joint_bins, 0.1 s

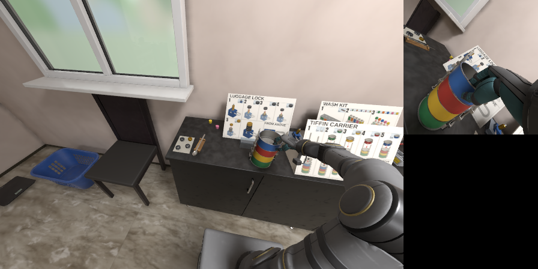R joints 59 17 31 106 65 45 -102, 528 -108 174, 32 20 -93, 82 42 38, 5, tips 14 30 104, 19 47 105, 8 47 104. Torso joints 499. Base. Head 10 42. Camera 22 173 654, 74 13 -66, 17 -98 0

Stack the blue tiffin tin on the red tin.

128 128 128 128 128 128 128 71 128 128 128 128 128 128 126 129 128 128 128 128 128 128 128
